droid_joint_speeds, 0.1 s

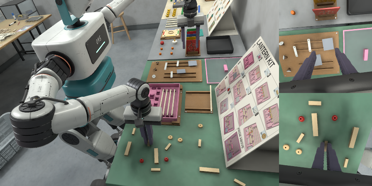R joints 112 59 -124 123 -88 71 -30, 372 -261 12, 0 0 -100, -100 -1 0, 8. L joints 122 44 -125 85 -67 81 -53, 516 305 124, 0 0 -100, 100 8 0, 58. Torso joints 271. Base. Camera 548 -725 647, -27 74 -62, 96 22 -16

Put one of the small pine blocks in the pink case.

[0.09, 0.03, 0.06, 0.02, 0.10, 0.11, -0.02, 0.94, 0.00, 0.00, 0.00, 0.01, 0.00, 0.00, 0.00, 0.55, 0.001, 0.000, 0.000, 0.00]
